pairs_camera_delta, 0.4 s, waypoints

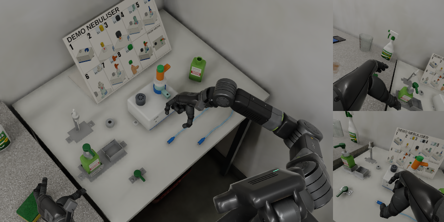R 34 28 1359, -33 73 60, -73 -60 33, 43, tips 15 8 119, 15 88 124, 6 43 74, -10 41 66, -22 39 59. L -301 221 1127, 16 -38 91, 97 22 -8, 96, tips 15 12 123, 21 -106 124, 4 -106 125, -13 -107 122, -28 -104 102. Base. Camera 1322, 5 -52 -85

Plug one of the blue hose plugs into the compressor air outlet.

R: position x=-5 y=+42 z=+64 rotation rx=+0.1 ry=+0.0 rz=+0.1 grip=-24 thumb thumb_x=+1 thumb_y=+17 thumb_z=-12 index index_x=+1 index_y=-18 index_z=-16 middle middle_x=+0 middle_y=+0 middle_z=+0 ring ring_x=+0 ring_y=+0 ring_z=+0 little little_x=+0 little_y=+0 little_z=+0 | L: position x=+0 y=+0 z=+0 rotation rx=+0.1 ry=+0.0 rz=+0.0 | base forward=+0 left=+0 turn_left=+0.0
